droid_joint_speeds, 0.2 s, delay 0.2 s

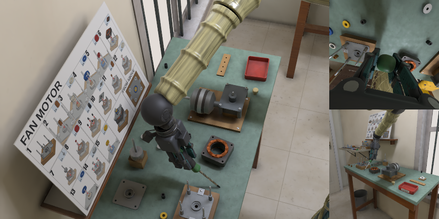R joints 97 5 68 77 -62 -76 -113, 720 184 123, -28 1 -96, -5 -100 0, 31. Torso joints 719. Camera 446 786 1278, 27 -53 -80, -93 -34 -9

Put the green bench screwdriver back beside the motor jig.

[-0.07, -0.04, -0.13, -0.01, -0.32, 0.28, 0.12, 0.82, 0.000]
